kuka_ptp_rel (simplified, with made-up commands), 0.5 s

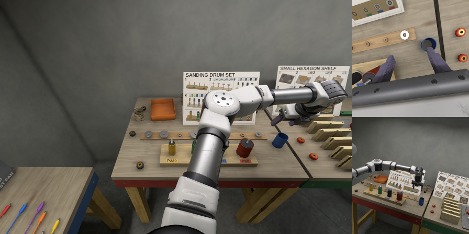R joints 13 100 94 70 101 87 -84, 741 -468 171, 38 1 -93, 0 -100 0, 70. Torso joints 674. Base. Head 0 41. Camera 254 0 634, 75 0 -66, 0 -100 0

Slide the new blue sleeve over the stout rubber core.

PTP_REL {A1 9.50, A2 -5.71, A3 2.97, A4 -15.63, A5 2.46, A6 -5.38, A7 4.38}
